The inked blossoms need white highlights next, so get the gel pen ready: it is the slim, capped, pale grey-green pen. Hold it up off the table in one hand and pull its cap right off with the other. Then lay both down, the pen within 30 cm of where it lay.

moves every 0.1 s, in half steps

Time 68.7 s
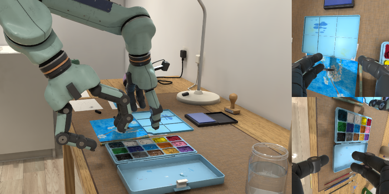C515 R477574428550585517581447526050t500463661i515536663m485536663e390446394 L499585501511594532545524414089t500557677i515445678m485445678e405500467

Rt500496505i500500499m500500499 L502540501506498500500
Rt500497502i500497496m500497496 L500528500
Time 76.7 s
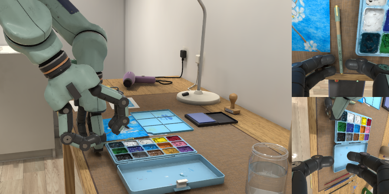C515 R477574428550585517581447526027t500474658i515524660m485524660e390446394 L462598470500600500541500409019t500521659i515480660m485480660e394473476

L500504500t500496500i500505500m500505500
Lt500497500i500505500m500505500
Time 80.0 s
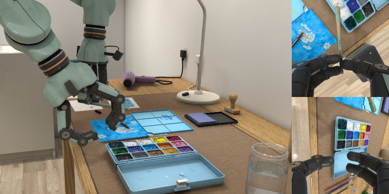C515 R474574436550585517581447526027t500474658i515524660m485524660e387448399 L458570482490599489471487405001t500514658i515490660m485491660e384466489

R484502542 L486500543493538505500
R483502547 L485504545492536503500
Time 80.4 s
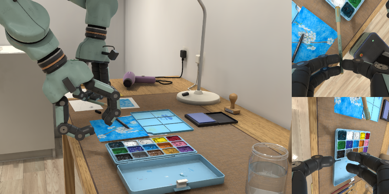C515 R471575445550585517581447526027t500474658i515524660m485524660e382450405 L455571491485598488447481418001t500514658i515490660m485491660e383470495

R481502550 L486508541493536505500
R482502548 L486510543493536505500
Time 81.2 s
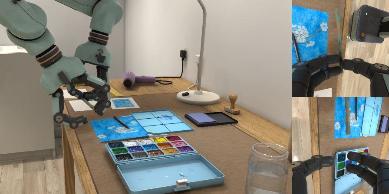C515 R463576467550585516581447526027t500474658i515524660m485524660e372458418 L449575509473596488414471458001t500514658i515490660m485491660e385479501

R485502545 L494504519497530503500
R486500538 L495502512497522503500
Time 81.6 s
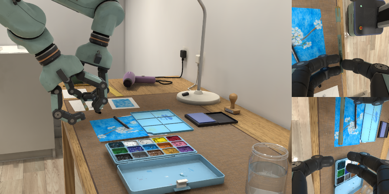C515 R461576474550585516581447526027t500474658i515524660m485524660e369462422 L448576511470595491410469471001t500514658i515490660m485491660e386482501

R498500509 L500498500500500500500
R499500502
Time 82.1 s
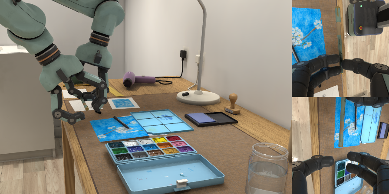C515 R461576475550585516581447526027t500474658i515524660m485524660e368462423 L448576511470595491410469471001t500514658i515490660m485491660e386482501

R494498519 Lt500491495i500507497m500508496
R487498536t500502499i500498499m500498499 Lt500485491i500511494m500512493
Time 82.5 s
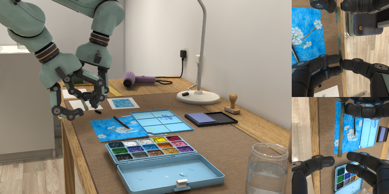C515 R458576482550585516581447526025t500475658i515523660m485523660e366465425 L448576511470595491410469471000t500513659i515491660m485491660e386482501

R490498533t500506497i500495498m500495498
R492500522t500502500i500498500m500497500 Li500515491
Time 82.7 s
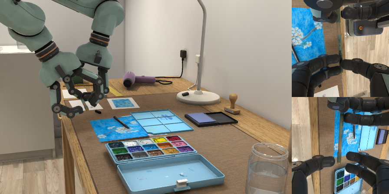C515 R457576485550585516581447526021t500478657i515521659m485521659e365467427 L448576511470595491410469471000t500513659i515490660m485490660e386482501

R495500512500498500500t500503501i500497501m500496501 Lt500483488
Rt500503499i500497499m500497499
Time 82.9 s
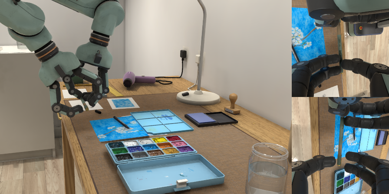C515 R457576486550585516581447527019t500479658i515520660m485520660e365468427 L448576511470595491410469471000t500513659i515490660m485490660e386482501

R500500500500500500500t500499501i500500501m500500501
Rt500502501i500497500m500498500
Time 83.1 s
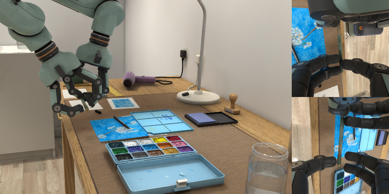C515 R457576486550585516581447526017t500479657i515519659m485519659e365468427 L448576511470595491410469471000t500513659i515490660m485490660e386482501

Rt500503502i500496501m500496501
hold
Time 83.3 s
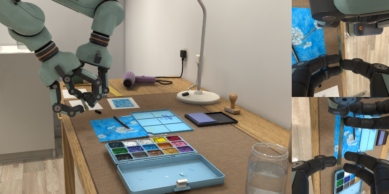C515 R457576486550585516581447526013t500481659i515517660m485517660e365468427 L448576511470595491410469471000t500513659i515490660m485490660e386482501

Rt500504500i500495500m500495500
Rt500504500i500495500m500495500
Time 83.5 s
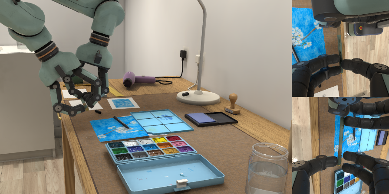C515 R457576486550585516581447526008t500484659i515514660m485514660e365468427 L448576511470595491410469471000t500513659i515490660m485490660e386482501

Rt500504500i500495500m500495500
Rt500504500i500495500m500495500
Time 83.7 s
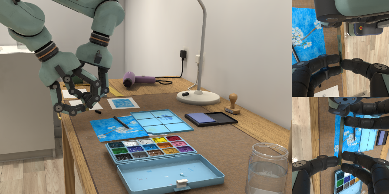C515 R457576486550585516581447526004t500485659i515511660m485512660e365468427 L448576511471595491410469471000t500513659i515490660m485491660e386482501

Rt500498500i500495500m500499500
Rt500505497i500497498m500496498
Rt500512492i500492495m500491495
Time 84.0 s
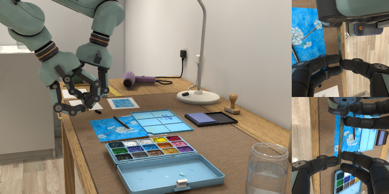C515 R457576486550585516581447526003t500484659i515509661m485511660e365468427 L448576511470595491410469471000t500513659i515490660m485491660e386482501

Rt500518488i500488492m500487492
Ri500487491
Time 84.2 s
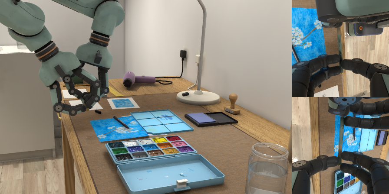C515 R457576486550585516581447526002t500485659i515510660m485510659e365468427 L448576511470595491410469471000t500513659i515490660m485491660e386482501

Rt500519487i500486491m500486492
Rm500486493
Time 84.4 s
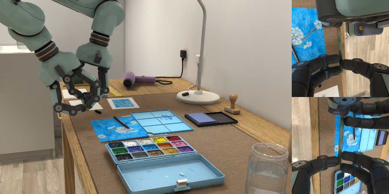C515 R457576486550585516581447526002t500485659i515510660m485510659e365468427 L448576511471595491410469471000t500513659i515490660m485491660e386482501

hold
Ri500485491
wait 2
R501500496
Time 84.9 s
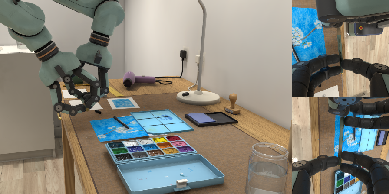C515 R457576486550585516581447526002t500486660i515510661m485510660e365468427 L448576511471595491410469470000t500513659i515490660m485491660e386482501

R504500490
R506500487
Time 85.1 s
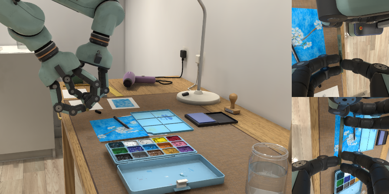C515 R457575486550585516581447526002t500486660i515510661m485510660e365467427 L449576511471595491410469471000t500513659i515490660m485491660e386482501

R507500482
R504500483
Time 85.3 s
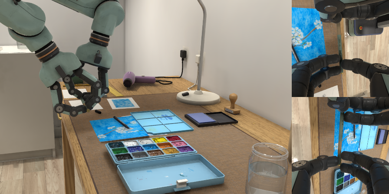C515 R458576484550585516581447526002t500486660i515510661m485510660e365467426 L448576511470595491410469471000t500513659i515490660m485491660e386482501

R504500480
R508498475
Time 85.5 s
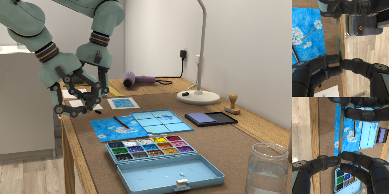C515 R458576482550585516581447526002t500486660i515510661m485510660e366465425 L448576511470595491410469471000t500513659i515490660m485491660e386482501

R509498471
R510498474
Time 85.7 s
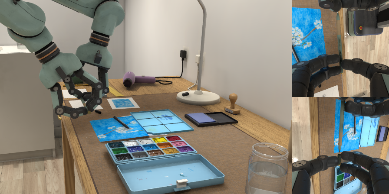C515 R459575479550585516581447526002t500486660i515510661m485510660e367464424 L448576511470595491410469471000t500513659i515490660m485491660e386482501

R507500480
R502500489
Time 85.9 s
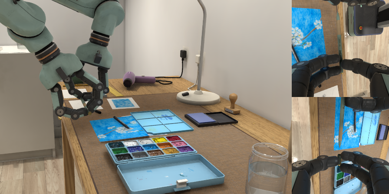C515 R460575477550585516581447526002t500486660i515510661m485510660e368463423 L448576511470595491410469471000t500513659i515490660m485491660e386482501

R501500496t500519486m500487494
hold
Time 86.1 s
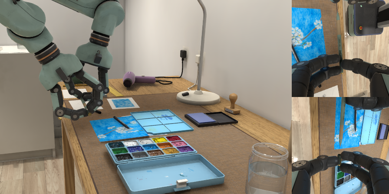C515 R460575476550585516581447526002t500486660i515510661m485510660e368463423 L448576511470595491410469471000t500513659i515490660m485491660e386482501

hold
hold
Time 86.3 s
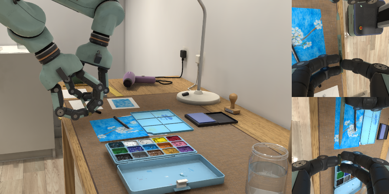C515 R460575476550585516581447526002t500485660i515510661m485510660e368463423 L448576511470595491410469471000t500513659i515490660m485491660e386482501

R498502499496500507500 L495500514501500496500
R498508499495500514500 L489502531502500491500
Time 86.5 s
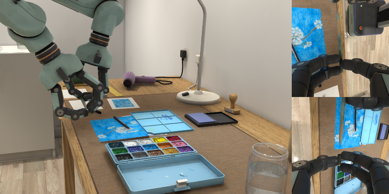C515 R460576476549586515582449527002t500485660i515510661m485510660e369463423 L448576512471595491409470471000t500513659i515490660m485491660e386481501

R501514498496500520500 L486510538503500487500
R502520501493500523500 L487520536503500487500
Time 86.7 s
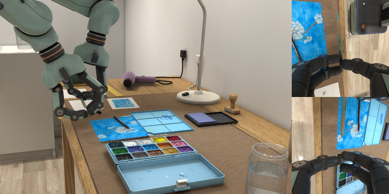C515 R460577476543589514585455528002t500485660i515510661m485510660e374463421 L447577516476597492408474470000t500513659i515490660m485491660e382479504

R503526500493500523500 L489532528503500487500
R503534500493500523500 L493542518503500487500e475498529
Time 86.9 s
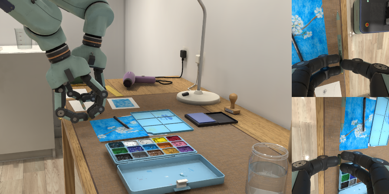C515 R460580476535593511588463529002t500485660i515510661m485510660e380465420 L446580520480598493407479470000t500513659i515490660m485491660e380477507

R503542500493500523500 L494548510506500487500e478500526
R502546501493500523500 L496546505505500486500
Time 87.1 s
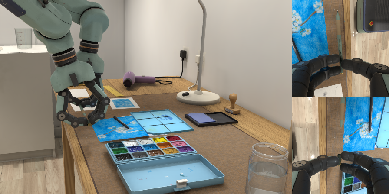C515 R460584476527596508591471530002t500485660i515510661m485510660e385470420 L445585521485599495406484470000t500513659i515490660m485491660e377478510

R500548500493500523500 L497544500503500487500
R503544500493500523500 L497540500503500487500
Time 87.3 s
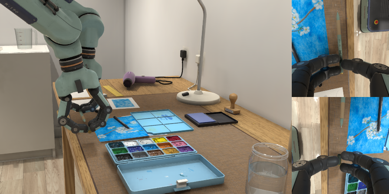C515 R460589476519598506593480530002t500485660i515510661m485510660e391475420 L445590521489599497405489470000t500513659i515490660m485491660e376478512

R503538500495500524500 L498536499503500487500
R503530500493500523500 L500528500503500487500
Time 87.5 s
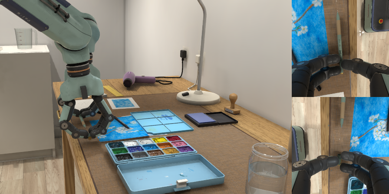C515 R460594476510599503595489530002t500485660i515510661m485510660e396482420 L445594521494600498405494470000t500513659i515490660m485491660e375478513

R503520500494500519500t500520485i500485490m500488494 L498518499504500490500
R502514501497500513500 L498510499502500491500
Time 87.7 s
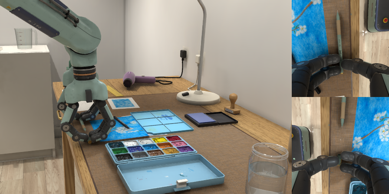C515 R460596476503600500595497531002t500486660i515510661m485510660e400488420 L445597521498600499405498470000t500513659i515490660m485491660e373477514

R503510500499500507500 L499508502
R500506500 L500506500
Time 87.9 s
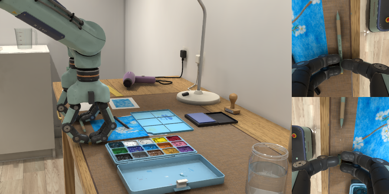C515 R460597476500600500595500531002t500486660i515510661m485510660e402491420 L445597521500600500405500470000t500513659i515490660m485491660e373477514

R500504500 L500504500
L500502500501500498500
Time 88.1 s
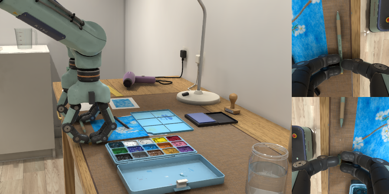C515 R460597476500600500595500531002t500486660i515510661m485510660e402491420 L445598521500600500405500470000t500513659i515490660m485491661e373477514

hold
hold
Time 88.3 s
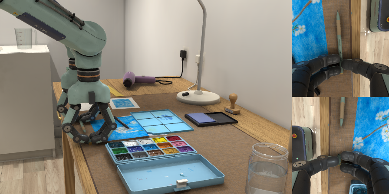C515 R460597476500600500595500531002t500486660i515510661m485510660e402491420 L445598521501600500405501470000t500513659i515490660m485491661e373477514

Rt500515489i500489493m500491497 Lt500487491i500511494m500512493
Rt500506497i500496498m500497499 Lt500495497i500504498m500504498
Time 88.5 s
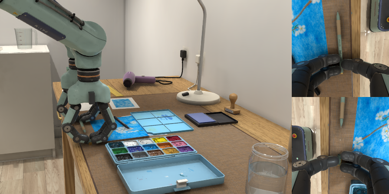C515 R460597476500600500595500531002t500485660i515510661m485510660e402491420 L445598521501600500405501470000t500513659i515490660m485491661e373477514

Rt500499500i500501500m500500501 Lt500501500i500499500m500499500
Rm500501500
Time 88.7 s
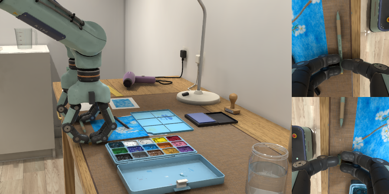C515 R460597476500600500595500531002t500485660i515510661m485510660e402491420 L445598521501600500405501470000t500513659i515490660m485490661e373477514

Rt500499500 Lt500501500
Rt500498500i500502500m500502500 Lt500502500i500498500m500498500
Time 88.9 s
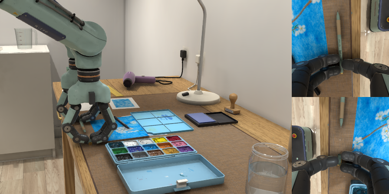C515 R460597476500600500595500531003t500485660i515510661m485510660e402491420 L445598521501600500405501470002t500514659i515490660m485490660e373477514

Rt500496500i500504500m500504500 Lt500504500i500496500m500496500
Rt500493500i500508500m500508501 Lt500508500i500493500m500491500
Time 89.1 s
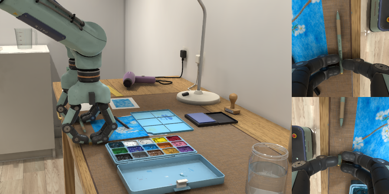C515 R460597476500600500595500531006t500483660i515512661m485512660e402491420 L445598521500600500405500470005t500515659i515488660m485488660e373477514

Rt500495499m500510500 Li500492500
Rt500498499m500507500 Lt500503500
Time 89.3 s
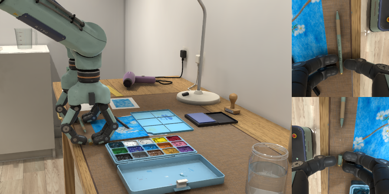C515 R460598476500600500595500531016t500479660i515517661m485517660e402491420 L445598521500600500405500470015t500520659i515484660m485483660e373477514

Rm500502500 Li500497500
hold
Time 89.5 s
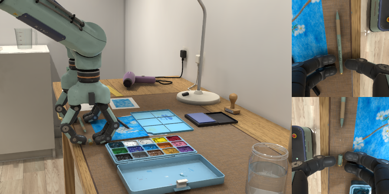C515 R460598476500600500595500531018t500479659i515518661m485520660e402491420 L445598521500600500405500470018t500521659i515481660m485481661e373477514

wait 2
R500498500 L500498500
R498490499 L500488500
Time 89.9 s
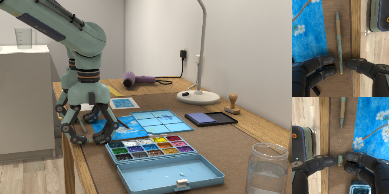C515 R460598476500600500595500531018t500479659i515519661m485519660e402491420 L445598521500600500405500470018t500521659i515481660m485481661e373477514

R498478499t500499500i500502500m500501500 L498476499t500501500i500499500m500499500
R498460496t500496500i500505500m500504500 L497460497t500505500i500495500m500496500
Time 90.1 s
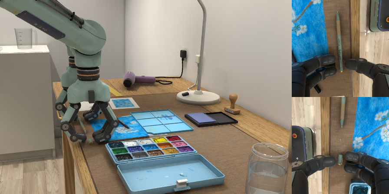C515 R460595476500600500595500531018t500479659i515519661m485519660e402489420 L445596521500600500405501469018t500521659i515481660m485481661e372475514

R495446493t500492500i500509500m500508500 L494448498t500508500i500492500m500492500
R492432488t500490501i500511500m500511500 L487434497t500510500i500490500m500490500
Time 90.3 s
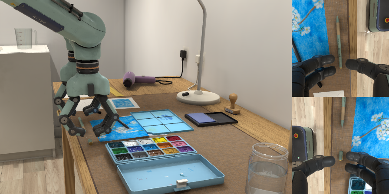C515 R459590475500600500595500531025t500475659i515523661m485523660e401485418 L444590521501600500405501469025t500525659i515477660m485477661e370472513

R487426481t500489500i500512500m500512500 L480426493t500511501i500489500m500488500
R484424473t500491501i500509501m500509501 L473424492t500509501i500490501m500490501
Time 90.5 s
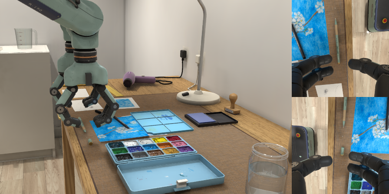C515 R458582474500600500595500531038t500469659i515530661m485530660e399478416 L442583520501600500405501470038t500531659i515471660m485471661e367466512

R479428466 L468428491m500494501
R476436466m500503501 L465436491i500497501
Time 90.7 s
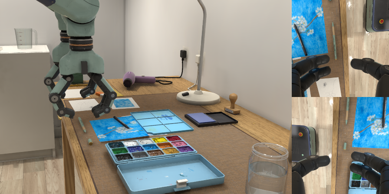C515 R456574470500600501595499531048t500464660i515534661m485534661e396471413 L439575520501600500405501470048t500536660i515466661m485465661e362460511

R478446468 L467446490
R485460474 L474460493
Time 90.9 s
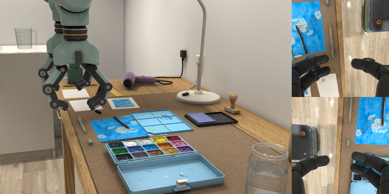C515 R454569467500600501595499531050t500463660i515535662m485535661e394464410 L435569518501600500405501470050t500537660i515465661m485465661e358456510

R490476484 L483476496
R495490490 L491490498
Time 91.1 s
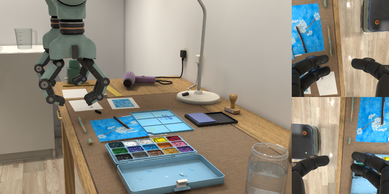C515 R453566465500600501595500531050t500463660i515535662m485535661e393461409 L433566518501600500405501470050t500537660i515465661m485465662e355453509

hold
hold
